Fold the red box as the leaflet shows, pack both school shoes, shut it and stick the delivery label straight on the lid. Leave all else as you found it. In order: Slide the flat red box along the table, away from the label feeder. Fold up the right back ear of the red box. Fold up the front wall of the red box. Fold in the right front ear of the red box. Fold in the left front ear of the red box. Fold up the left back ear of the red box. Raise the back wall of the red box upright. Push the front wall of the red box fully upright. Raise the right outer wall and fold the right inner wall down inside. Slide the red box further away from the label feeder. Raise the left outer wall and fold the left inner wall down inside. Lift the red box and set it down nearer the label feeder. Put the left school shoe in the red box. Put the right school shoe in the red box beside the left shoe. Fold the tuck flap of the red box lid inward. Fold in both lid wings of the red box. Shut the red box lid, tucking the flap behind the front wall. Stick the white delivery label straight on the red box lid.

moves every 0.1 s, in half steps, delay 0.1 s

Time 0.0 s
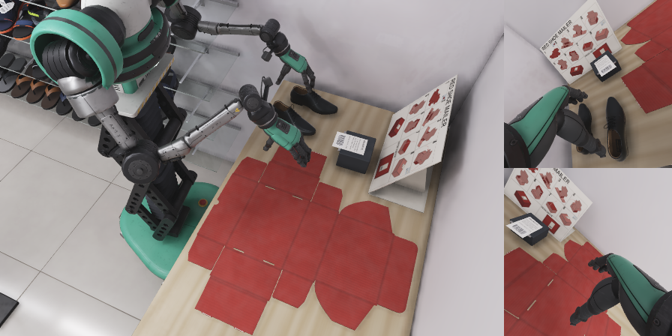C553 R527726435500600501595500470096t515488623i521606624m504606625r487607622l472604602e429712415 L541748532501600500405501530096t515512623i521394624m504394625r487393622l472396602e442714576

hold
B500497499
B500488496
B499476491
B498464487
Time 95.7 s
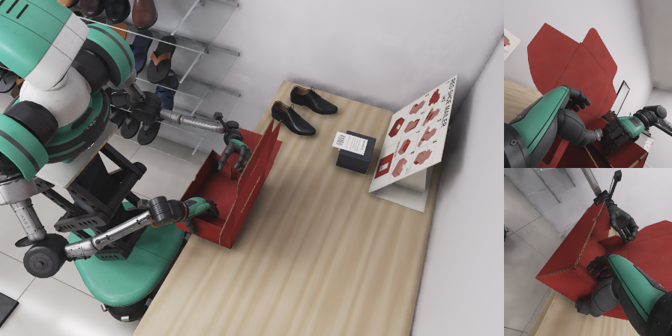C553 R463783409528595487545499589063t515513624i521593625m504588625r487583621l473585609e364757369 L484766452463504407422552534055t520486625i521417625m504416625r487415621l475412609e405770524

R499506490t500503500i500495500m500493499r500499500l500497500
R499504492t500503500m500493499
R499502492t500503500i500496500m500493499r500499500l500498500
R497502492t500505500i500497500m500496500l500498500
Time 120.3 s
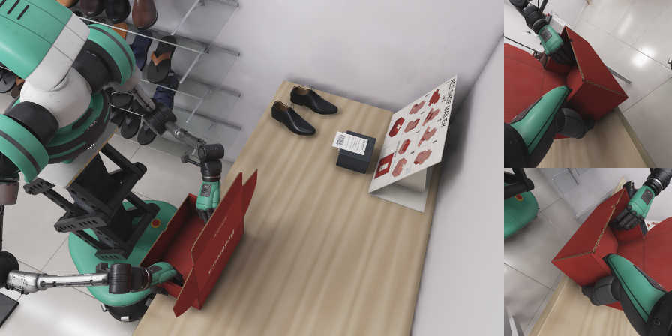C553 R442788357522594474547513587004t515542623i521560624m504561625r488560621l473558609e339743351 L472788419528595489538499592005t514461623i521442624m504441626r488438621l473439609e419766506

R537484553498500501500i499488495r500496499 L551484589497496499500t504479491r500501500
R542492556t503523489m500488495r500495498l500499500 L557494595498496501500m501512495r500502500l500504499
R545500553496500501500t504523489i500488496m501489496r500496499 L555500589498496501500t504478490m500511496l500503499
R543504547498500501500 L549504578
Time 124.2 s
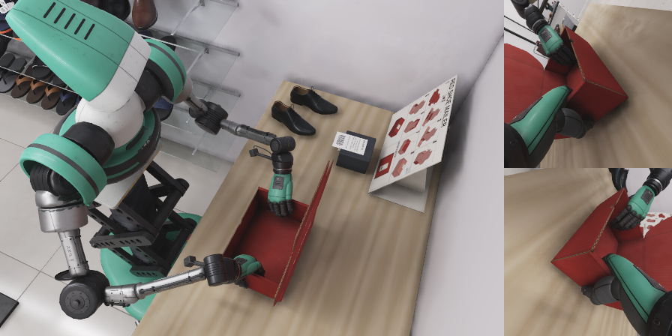C553 R499786361522594474544514589004t515541623i521561624m504561625r488560622l473559609e399750340 L527786424529595489536500593004t514460623i521442624m504441626r488439621l473439609e466763504

R497518499 L498518494
R500512500 L499512496
hold
hold
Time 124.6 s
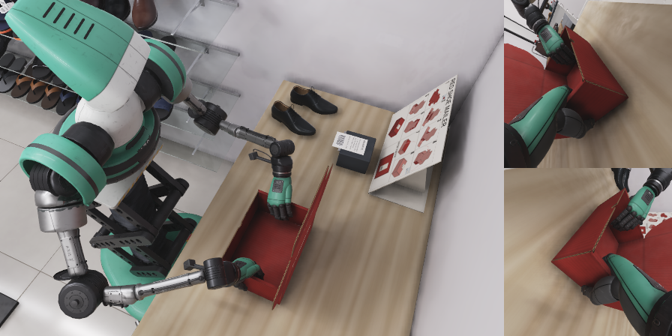C553 R498789361523594474544514589004t515541623i521561624m504560625r488560622l473558609e398750340 L527789423529595489536500593004t514461623i520442624m505441626r488439621l473439609e465763503

R500502500t503520491i499494498m500494498r500499500 Lt504481492i500507498m500506498
Rt501507498i500498500m500498500 L497504499t501493498i500502499m500502499l500501500
R502500499t500499500i500501500m500501500r500501500l500501500 L497500499t500501500i500499500m500499500r500499500l500499500
R502490499t500499500m500501500r500501500l500502500 L500486500t500501500i500498500r500498500l500498500
R502456499t500499500i500502500m500502500r500502500l500503500 L500446500t500501499i500498500m500498500r500497500l500497500
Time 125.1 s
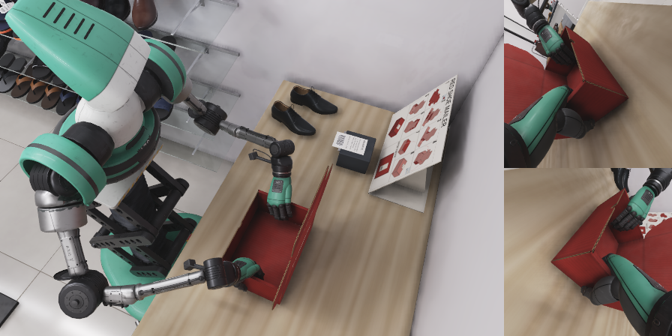C553 R498789361522594475544514589007t515539624i521561624m504561626r487561622l473559609e398750340 L527789423528595489536500593008t514463624i520441624m505440626r488438621l473439609e465763503

R500418500t500499500i500503500m500502500r500503500l500503500 L501404502t500501500i500498500m500497500r500497500l500497500
R499396496t500493500i500506501m500505500r500506500l500507500 L503384509t500506499i500494500m500494499r500494500l500494500
R497396491500502500500t500483500i500512501m500510500r500510500l499513500 L506390517t501513500i500488500m500490499r500489500l500491500
R494408483t500480501i500516501m500513500r500510500l499515500 L512410523497496503500t501518501i500483501m500486499r500488501l500488500e529480492
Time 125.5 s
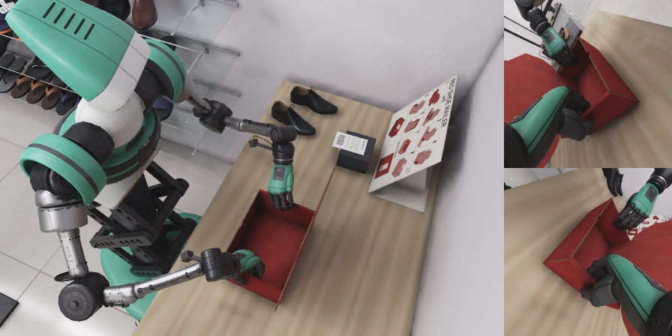C553 R498773360523594474544514589016t515535624i521567625m504566626r487566622l473565609e400747338 L527771424529595489536500593016t514467623i520436625m505435626r488433621l473433609e470760503

R489426480503502501500i500511500r500510500l500512500 L518432528494492506500r500490500l500489500
R482446477506506500500i500504500 L522450535484484514500i500495501m499494500r500496500
R479458475514510497500i500499500 L526458540473476521500
R475468475524516496500i500497500 L527466542463468529500r500501500
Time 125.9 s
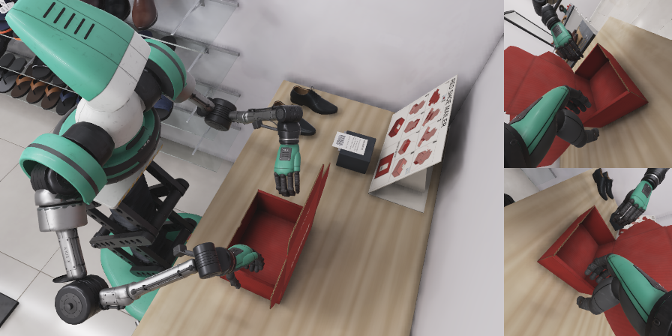C553 R496759356522595476547511588046t514517625i521579625m504577626r487577622l473579609e401742334 L531757430524596483528510595045t514483624i520422626m504423625r488422621l473421609e474757503

R474472473532522494500i500498500 L529470543459462535500
R473478469540530493500 L527476542458460537500
R473480469546534491500 L526478540459460535500
R471482470551536489500e436526517 L520482535463466529500e466522486
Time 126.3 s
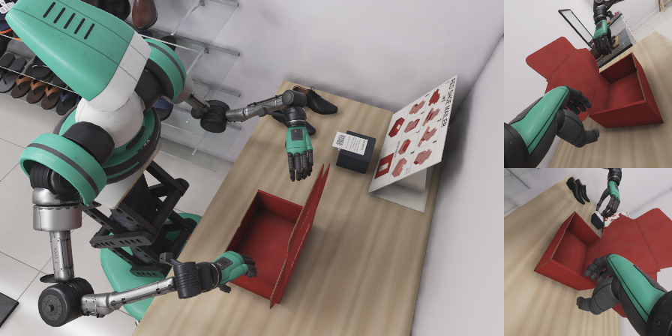C553 R490754351525597496561488579045t514517625i521577625m504577626r487577622l473579609e392743333 L536751437508591460498540592046t514483624i520423626m504423625r488423621l473420609e469761504

R471484470553536489500e437534527 L516486528470472523500
R472488472554538491500e441538537 L509492516484484514500
R474490473552538491500
R475490477547534491500
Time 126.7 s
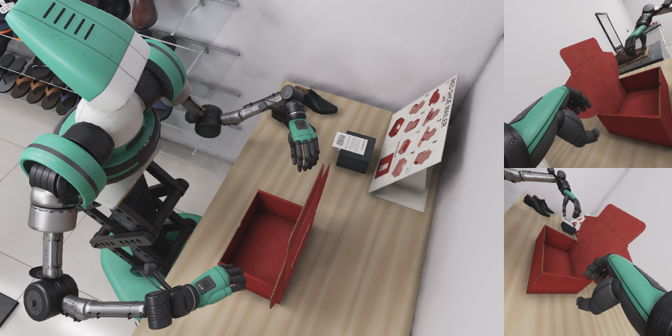C553 R485750346535591523576458550045t514517625i521577625m504577626r487577622l473579609e379749338 L538749442504584445477554581046t514483624i520423626m504423625r488423621l473420609e464765501

R476492478544530492500
R479492482536526494500
R484494482530522494500
R491496491518512496500
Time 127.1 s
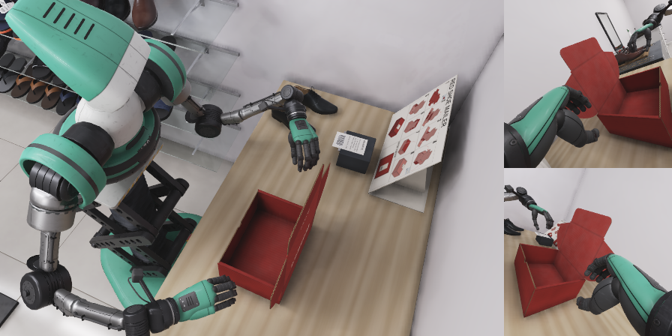C553 R480748342546579540580444520045t514517625i521577625m504577626r487577622l473579609e370755347 L538749442504584446477553581046t514483624i520423626m504423625r488423621l473420609e464764501

R497498497
hold
hold
hold
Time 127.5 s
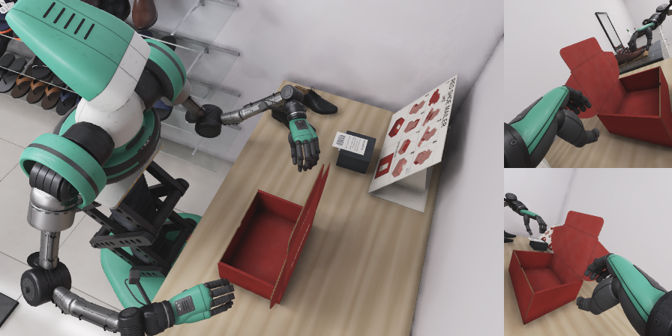C553 R480748341548576543580442514045t514517625i521577625m504577626r487577622l473579609e369757349 L538749442504584446477553581046t514483624i520423626m504423625r488423621l473420609e464764501

hold
hold
L496498501
L495496504
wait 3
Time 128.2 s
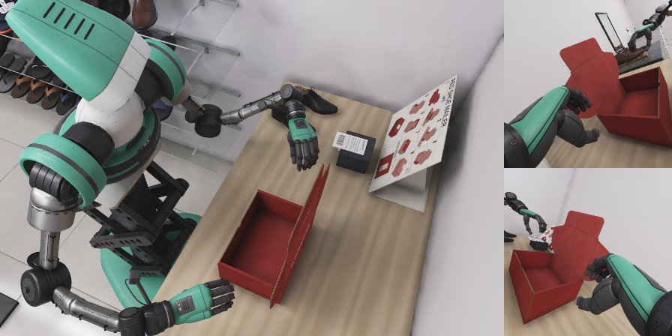C553 R480748341548576543580442514045t514517625i521577625m504577626r487577622l473579609e369757349 L538748442504584446477553581046t514483624i520423626m504423625r488423621l473420609e464764502

L505500534500492500500
L511502572499484498500
L514500601501478497500
L513496609501476497500
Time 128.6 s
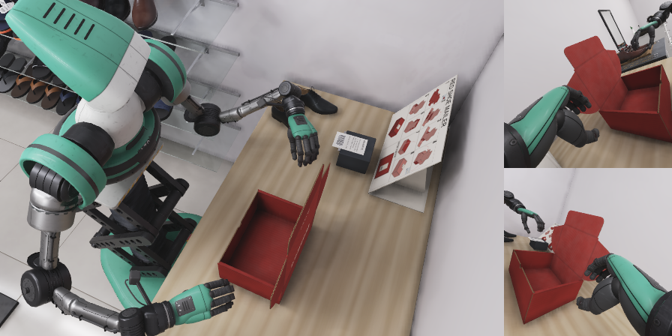C553 R480748341548576543580442514045t514517625i521577625m504577626r487577622l473579609e369757349 L539748449507584446473554580046t514483624i520423626m504423625r488423621l473420609e462765504

L514494618501472497500e475502533
L516494623501470497500
L518494629503468497500
L517492633503468497500
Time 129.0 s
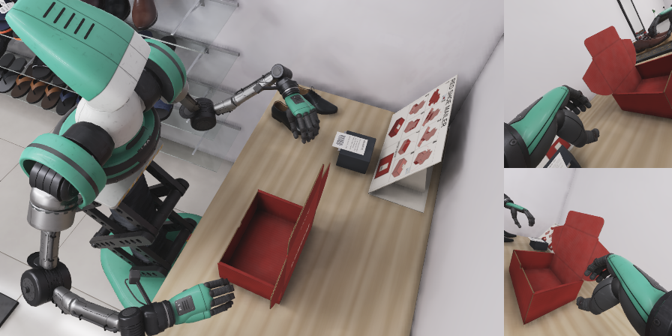C553 R480748341548576543580442514045t514517625i521577625m504577626r487577622l473579609e369757349 L542748472518584449459554574046t514483624i520423626m504423625r488423621l473420609e457766512

L518492635503466497500
L518494637503466497500e490494528
L520496637503468497500
L521500634501468497500
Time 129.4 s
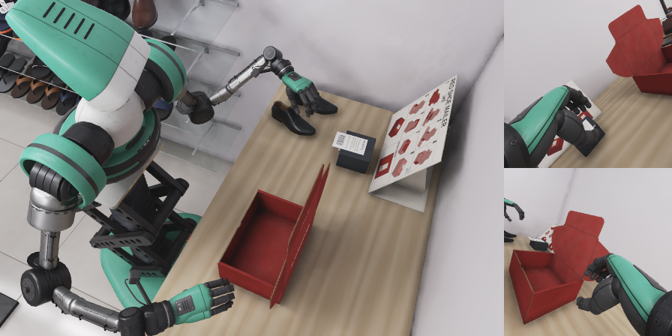C553 R480748341548576543580442514045t514517625i521577625m504577626r487577622l473579609e369757349 L547746500532584456445554563046t514483624i520423626m504423625r488423621l473420609e453764519

L521502632501468497500
L520506628503470497500
L521510621503474497500
L523516614503476497500
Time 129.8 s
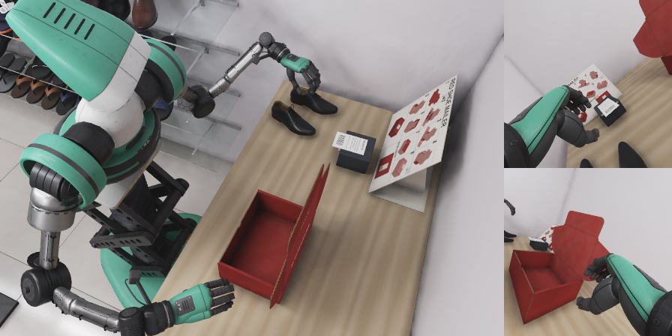C553 R480748341548576543580442514045t514517625i521577625m504577626r487577622l473579609e369757349 L551746527542583464433555551046t514483624i520423626m504423625r488423621l473420609e454762525

L525524606501480497500
L524530597501482497500
L525536587502486499500
L524546572502490499500
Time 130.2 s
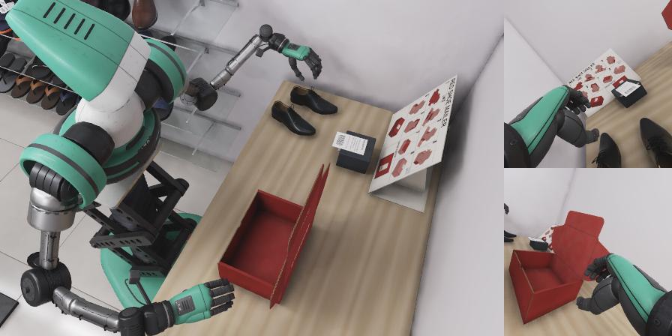C553 R480748341548576543580442514045t514517625i521577625m504577626r487577622l473579609e369757349 L556751549548583471428556541046t514483624i520423626m504423625r488423621l473420609e456758530

L525566544
L525580517
L517560501
L508526497
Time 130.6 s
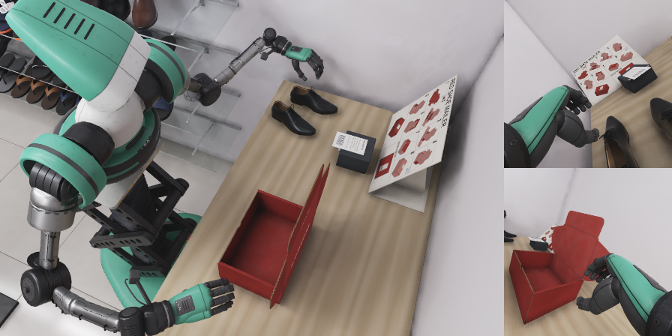C553 R480748341548576542580442514045t514517625i521577625m504577626r487577622l473579609e369757349 L561763559549583473426556538046t514483624i520423626m504423625r488423621l473420609e459755532

hold
hold
L502530499
L506560498
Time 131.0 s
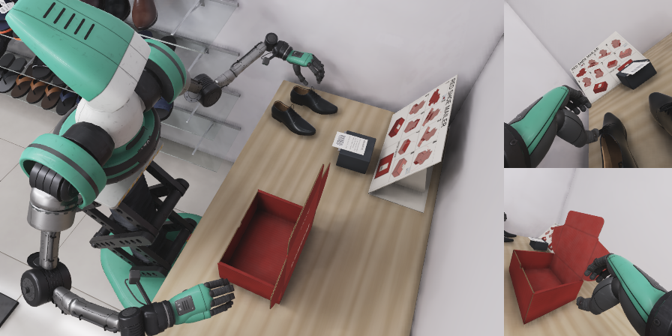C553 R480748341548576543580442514045t514517625i521577625m504577626r487577622l473579609e369757349 L562766559549583474426556538046t514483624i520423626m504423625r488423621l473420609e459755531

L509570495
L513556494
L513540494
L513526494
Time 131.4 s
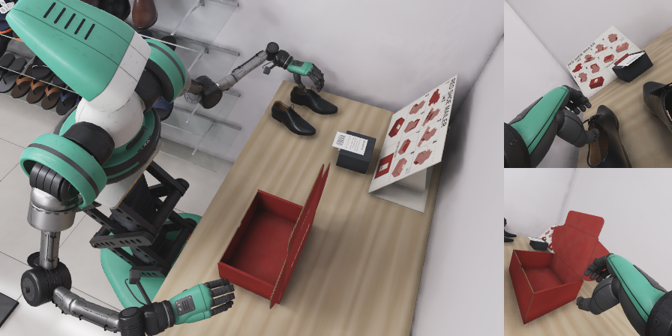C553 R480748341548577542580442514045t514517625i521577625m504577626r487577622l473579609e369757349 L564778558549583474426556538046t514483624i520423626m504423625r488423621l473420609e460756530

L509512495
hold
L500500500
hold
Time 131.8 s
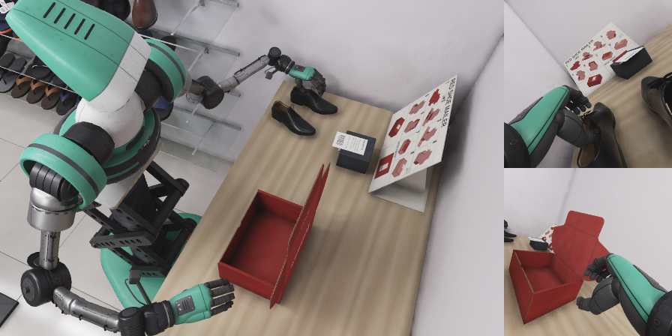C553 R480748341548577542580442514045t514517625i521577625m504577626r487577622l473579609e369757349 L566782557549583474426556538046t514483624i520423626m504423625r488423621l473420609e462756529

hold
L500502500t501495500i501506500m500505500r500505500l499503500
L502504499
Lt500495500i500507499m500505500r500505500l500504500
Lt500496500i500507500m500505500r500505500l500504500
Lt500496500i500506500m500505500r500505500l500504500
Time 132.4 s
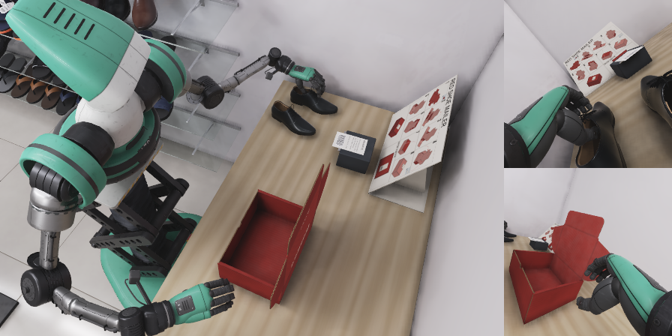C553 R480748341548577543580442514045t514517625i521577625m504577626r487577622l473579609e369757349 L566783557549583474426556538036t515479624i521429626m504428625r488428621l472424609e462755529

Lt500496500i500505500m500505500r500505500l500504500
Lt500496500i500506500m500505500r500505500l500505500
Lt500496500i500506500m500505500r500505500l500505500
Lt500496500i500504500m500505500r500505500l500505500
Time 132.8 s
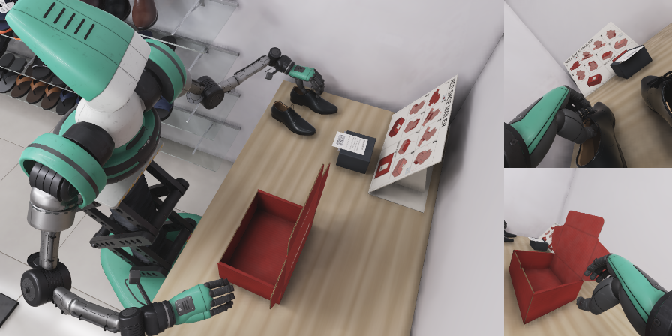C553 R480748341548577543580442514045t514517625i521577625m504577626r487577622l473579609e369757349 L566782557549583474426556538024t515474624i521436626m504434625r488434621l472429609e462755529

Lt500496500i500500499m500505500r500505500l500506500
Lt500496500m500505500r500505500l500506500
Lt500495500m500505500r500505500l500506500
Lt500495500m500501500r500505500l500506500
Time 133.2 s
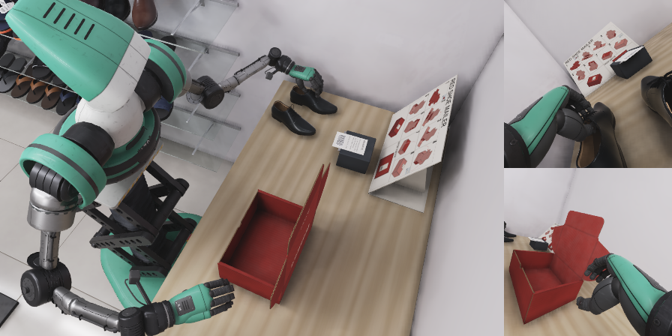C553 R480748341548576543580442514045t514517625i521577625m504577626r487577622l473579609e369757349 L566782557549583474426556538016t515469624i521438625m504440626r488440622l472436609e462755529

Lt500495500i500499500r500505500l500506500
Lt500495500r500505500l500506500
Lt500495500r500504500l500505500
Lt500499499m500502499r500498500l500499500
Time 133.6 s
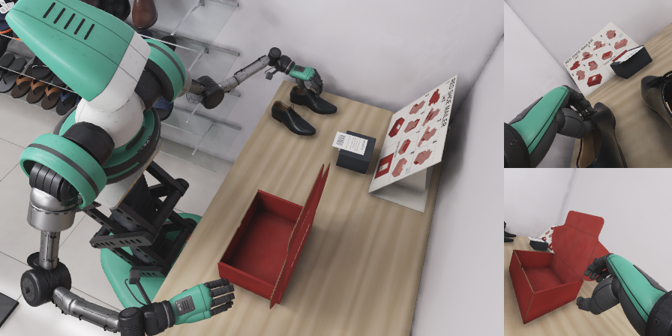C553 R480748341548576543580442514045t514517625i521577625m504577626r487577622l473579609e369757349 L566782557549583474426556538011t515464625i521437625m504440626r488446622l472444610e462755529

L499490498t500494498i500503500m500504499
L499472498t501489496i499506499m501506498
L497452491t501486495i499507498l500498500
L491438480
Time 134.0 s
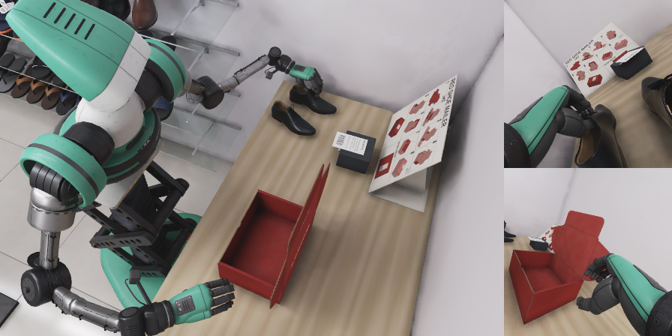C553 R480748341548577542580442514045t514517625i521577625m504577626r487577622l473579609e369757349 L566781557549583474426556538004t516460624i521439625m504442625r488445622l472443610e462756529

L487426462t500489496i500506498m500505498r500501500l500501500e484518482
L483416442t500489496m500506498
L480414433
L480422433t500488496i500506498
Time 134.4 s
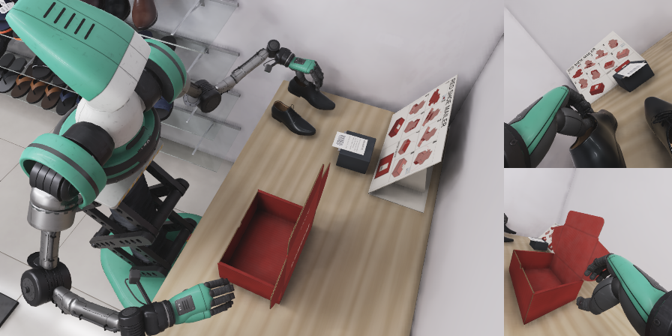C553 R480748341548577542580442514045t514517625i521577625m504577626r487577622l473579609e369757349 L564766550550583474426556538001t516458623i521441624m504443625r488445622l473443610e458759526

L486442452
L492470477t500488495
L498492494i500507498r500501500l500501500
hold
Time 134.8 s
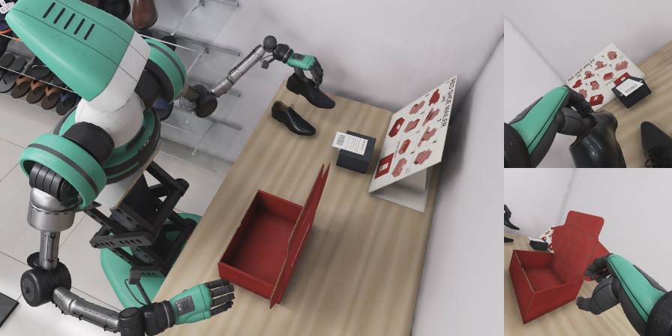C553 R480748341548577543580442514045t514517625i521577625m504577626r487577622l473579609e369757349 L561755540550583474426556538001t516458623i521441624m504443625r488445622l473443610e456761524

hold
L503490459500516500500
L508484417500532500500
L512478384500544500500
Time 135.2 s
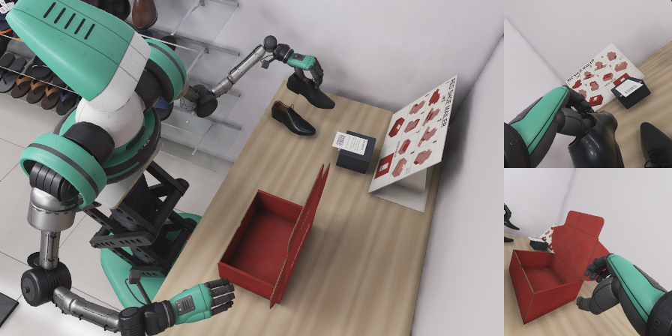C553 R480748341548577542580442514045t514517625i521577625m504577626r487577622l473579609e369757349 L561755538549583472428556540001t516458623i521442625m504443625r488446622l473444610e456761524

L513476375501548502500
L511474368503550501500
L506474365501550502500e550482479
L498478366500548500500e545486470
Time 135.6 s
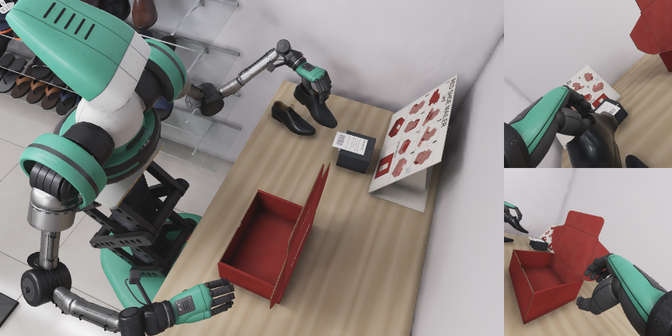C553 R480748341548577542580442514045t514517625i521577625m504577626r487577622l473579609e369757349 L563750513537584460444555562001t516458623i521442625m504444625r488446622l473444610e463758523

L487480372500546500500
L472482377500540500500
L458482381498538501500
L445486385499534503500
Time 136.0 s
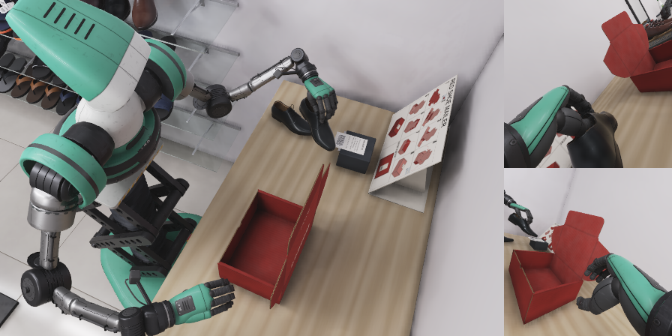C553 R480748341548577542580442514045t514517625i521577625m504577626r487577622l473579609e369757349 L560747486522584451465554577001t516458623i521442625m504444625r488446622l473444610e471756517

L438486390499534503500
L434490389499532503500
L434490389498532501500
L437492388497532499500e501512451
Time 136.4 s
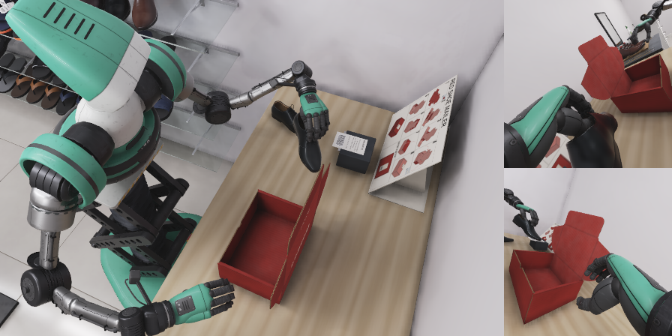C553 R480748341548577542580442514045t514517625i521577625m504577626r487577622l473579609e369757349 L548744463509584447484554583001t516458623i521442625m504444625r488446622l473444610e471758511

L445492385497532499500
L457490377498534494500t501488496m500506497
L465488370497538492500
L476484365496540489500
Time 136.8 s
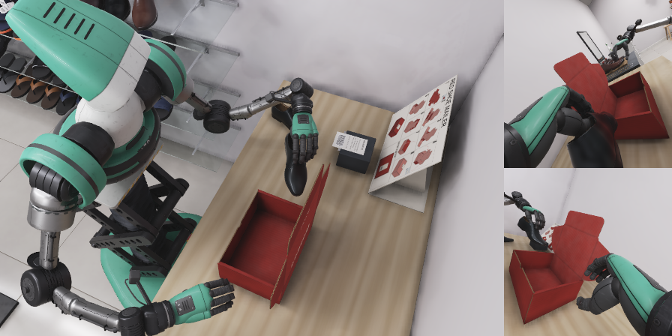C553 R480748341548577542580442514045t514517625i521577625m504577626r487577622l473579609e369757349 L536743440498584446504554584001t516458623i521442625m504444625r488446622l473444610e472759501

L482482363496542487500e549460433
L486490363496538487500e549454439
L488500369496532489500e546450455
L487522386497522491500e535460472
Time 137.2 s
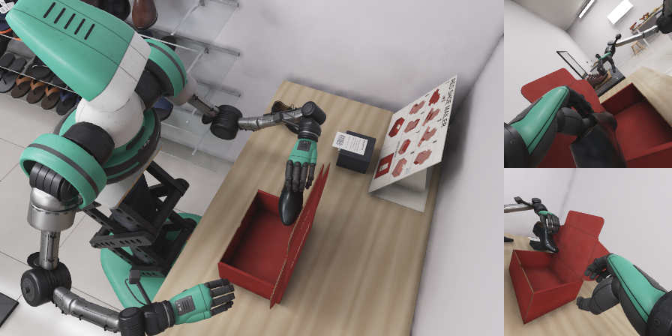C553 R480748341548577542580442514045t514517625i521577625m504577626r487577622l473579609e369757349 L531741412490583446532554578001t516458624i521441625m504444625r488446622l473444610e481752488

L486546406496512493500e520474483
L484588432e496502493
L484614453497500499500e485516501
L487622473e483522506
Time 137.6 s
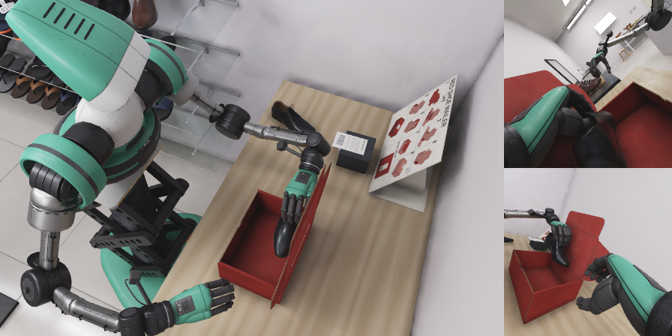C553 R480748341548577542580442514045t514517625i521577625m504577626r487577622l473579609e369757349 L528750392487583446543554573001t516458624i521441625m504444625r488446622l473444610e486747483

L493604485e485518501
L497582497
L498564501
L499546503
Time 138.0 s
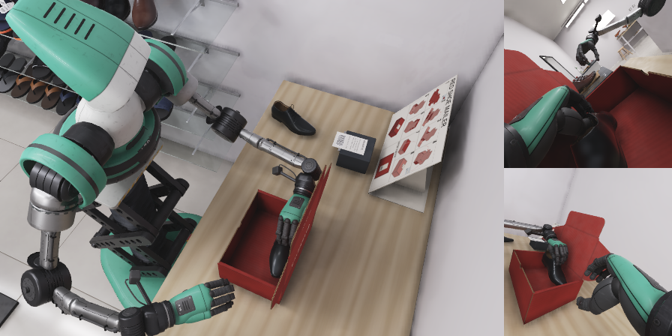C553 R480748341548577543580442514045t514517625i521577625m504577626r487577622l473579609e369757349 L526771388487583446543554573000t516459624i521441625m504445625r488446622l473444610e482750483

L501534502
L501524502
L501518502
hold
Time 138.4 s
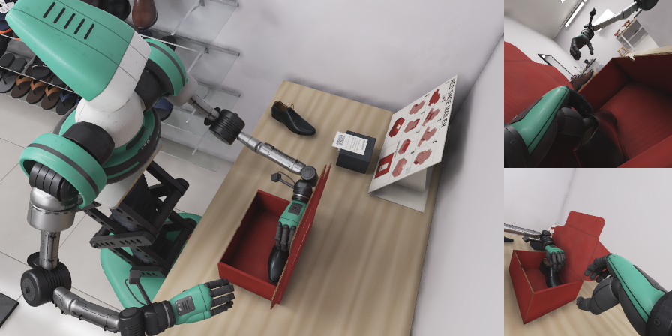C553 R480748341548577542580442514045t514517625i521577625m504577626r487577622l473579609e369757349 L526779388488583445543554573001t516459624i521441625m504445625r488446622l473444610e481751482

L498506501t499487495i499508497
hold
hold
hold
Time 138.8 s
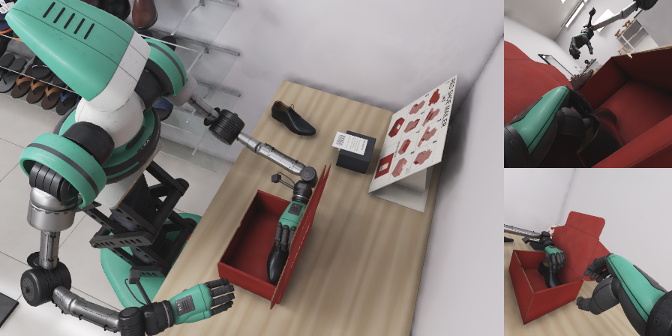C553 R480748341548577542580442514045t514517625i521577625m504577626r487577622l473579609e369757349 L526780388488583445542555572001t517459624i521441624m504445625r488446622l473444610e481752482

L499506498t499493498i500504499m500502499
L499508498t501500500i501500500m500501500
Lt500501500i500499500m500499500r500499500l500499500
Lt500501500i500498500m500498500r500498500l500498500
Lt500501499i500498500m500497500r500497500l500497500
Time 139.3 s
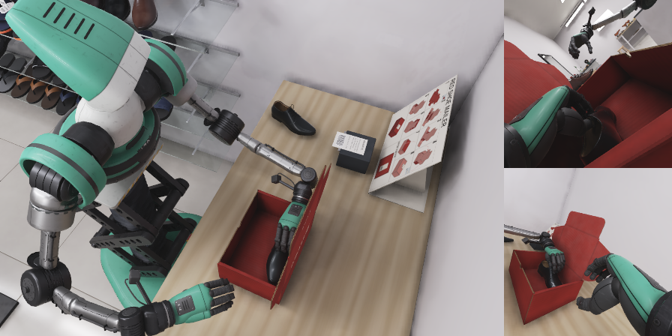C553 R480748341548577543580442514045t514517625i521577625m504577626r487577622l473579609e369757349 L526781388488583445542554572005t517462624i521439625m504444625r488446622l473444610e481752482

Lt500501499i500497500m500497500r500496500l500496500
Lt499511499i500490500m500491500r500492500l500489500
Lt498519500i500485501m500486501r500487500l500485500
L501496504t498522500m500486501l500489500
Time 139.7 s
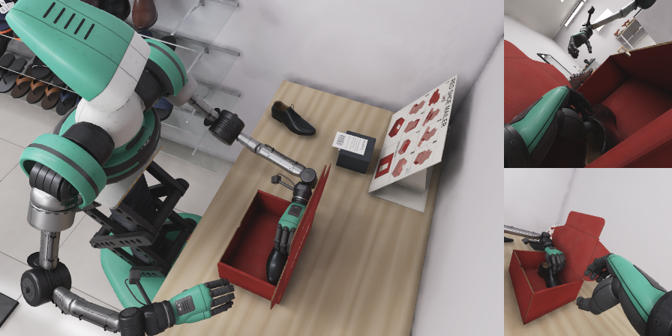C553 R480748341548576543580442514045t514517625i521577625m504577626r487577622l473579609e369757349 L526782388488583446543554573019t517468624i521432625m504437625r488439622l473435610e481752482

L503492509t499511500i500494500r500490500l500491499
L508484516t500502501i500501500r500493500
L509472520
L510454518t500497500i500502500
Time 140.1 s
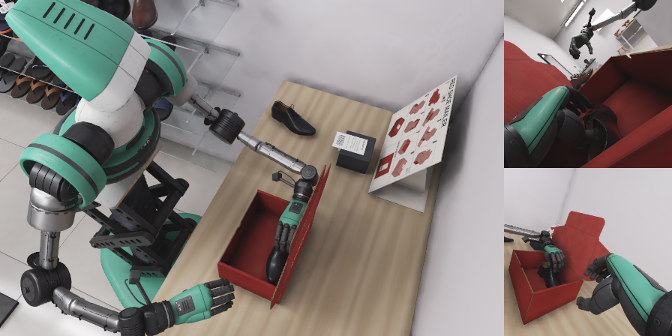C553 R480748341548576543580442514045t514517625i521577625m504577626r487577622l473579609e369757349 L527779390488583446543554573043t515483624i521424625m504426626r488427622l473424609e481752483

L509436514
L508406510t500499500
L506386513
L508394531501498502500
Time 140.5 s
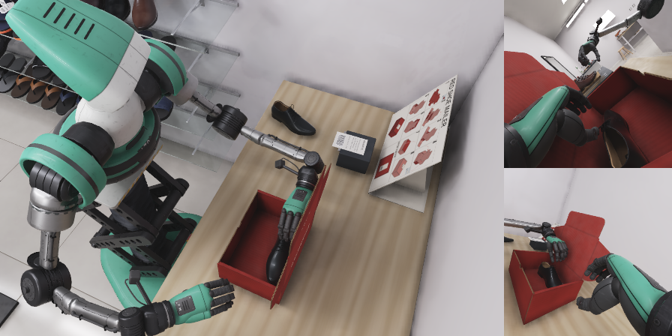C553 R480748341548576543580442514045t514517625i521577625m504577626r487577622l473579609e369757349 L529764393488583446543554573040t515480624i521426625m504426626r488425622l473424609e483750486

L512418555501494504500
L520446584502484506500
L522462604500476506500e487510589
L525478620501466510500
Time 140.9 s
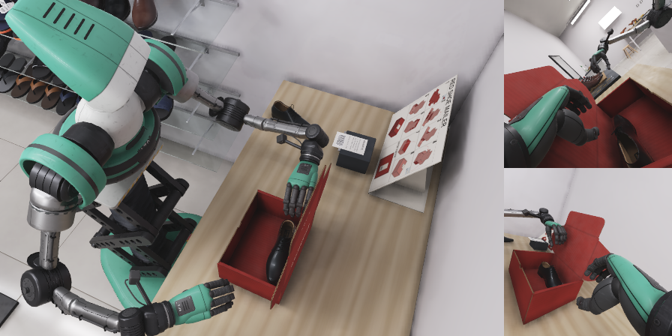C553 R480748341548576543580442514045t514517625i521577625m504577626r487577622l473579609e369757349 L532749406490583446536554576040t515480625i521426625m504426626r488425622l473424609e486748493

L526486628502462512500
L525492627502458512500
L523496621501458510500
L520496605503464509500
